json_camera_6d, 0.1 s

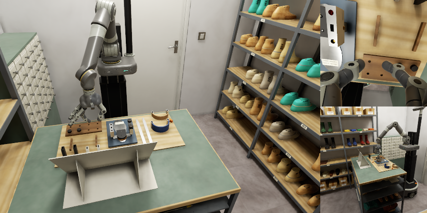R -388 72 1189, -4 84 54, -94 16 -31, 35, tips 0 -30 176, 30 125 157, 0 28 178, -30 125 157. Base. Camera 858, 4 -84 -55
{"arm": {"position": [-0.388, 0.072, 1.189], "rotation": [0.344, 0.521, -0.781, -0.938, 0.156, -0.310], "gripper": 0.035, "thumb": [0.000, -0.030, 0.176], "index": [0.030, 0.125, 0.157], "middle": [0.000, 0.028, 0.178], "ring": [-0.030, 0.125, 0.157]}, "base": [0.000, 0.000, 0.000]}

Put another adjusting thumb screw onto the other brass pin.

{"arm": {"position": [-0.435, 0.081, 1.203], "rotation": [0.670, 0.431, -0.604, -0.741, 0.339, -0.580], "gripper": 0.035, "thumb": [0.000, -0.030, 0.176], "index": [0.030, 0.125, 0.157], "middle": [0.000, 0.029, 0.178], "ring": [-0.030, 0.125, 0.157]}, "base": [0.000, 0.000, 0.000]}
